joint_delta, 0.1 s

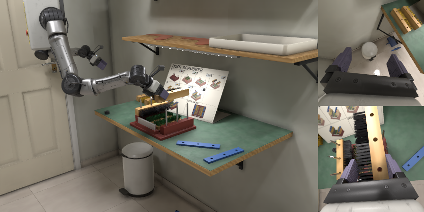R joints 3 33 34 85 61 -72 132, 469 -603 205, 72 19 -67, 26 -97 0, 69. L joints -16 49 -13 130 -157 47 23, 397 287 205, 72 -26 -64, -35 -94 0, 92. Torso joints 527. Base. Camera -114 -1994 638, 36 88 -31, 92 -39 -3

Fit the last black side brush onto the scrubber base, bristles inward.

R532526499421520505452488 B500500500
